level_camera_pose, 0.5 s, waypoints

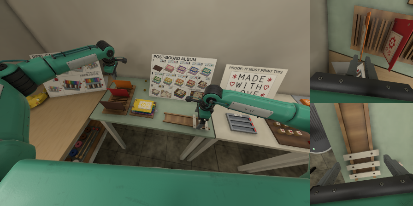R 258 540 325, 0 100 1, 19 -1 98, 110. L -285 445 614, -10 97 21, -11 19 -97, 18. Camera 1390, 0 77 64, 100 0 0
R564635331500600501519499598110 L429611404490597521489519403018

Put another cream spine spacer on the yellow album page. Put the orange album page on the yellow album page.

R562641332 L429623406491597521490520403018
